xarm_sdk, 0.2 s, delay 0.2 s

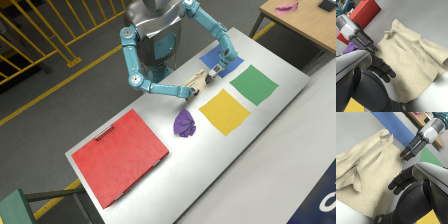R 573 -95 30, 0 -1 -100, 0 100 -1, 56, tips 15 11 125, 21 82 125, 4 82 125. L 557 117 31, 0 0 -100, 0 100 0, 57, tips 15 -11 125, 21 -82 126, 4 -83 126. Base. Camera 924 -526 1039, -33 21 -92, 61 79 -4
right.set_servo_cartesian([572.6, -94.8, 30.2, -179.5, -0.2, 179.9])
right.set_gripper_position(496)
right.move_thumb(15.4, 11.1, 124.5)
right.move_index(21.3, 82.0, 125.1)
right.move_middle(4.1, 82.1, 125.4)
left.set_servo_cartesian([556.7, 117.0, 31.3, 179.9, 0.1, -179.9])
left.set_gripper_position(500)
left.move_thumb(15.2, -11.1, 124.7)
left.move_index(21.1, -82.5, 125.8)
left.move_middle(3.9, -82.8, 125.5)
base.move(0.0, 0.0, 0.0)

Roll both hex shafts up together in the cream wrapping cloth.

right.set_servo_cartesian([572.9, -94.3, 13.9, -179.5, -0.2, 179.8])
right.set_gripper_position(499)
right.move_thumb(15.2, 10.8, 124.1)
right.move_index(21.3, 82.6, 125.6)
right.move_middle(3.7, 82.4, 126.2)
left.set_servo_cartesian([556.1, 112.2, 15.6, 179.9, 0.1, -179.8])
left.set_gripper_position(501)
left.move_thumb(15.4, -11.1, 124.8)
left.move_index(21.1, -82.3, 125.8)
left.move_middle(3.4, -82.2, 125.4)
base.move(-0.1, 0.0, 0.0)
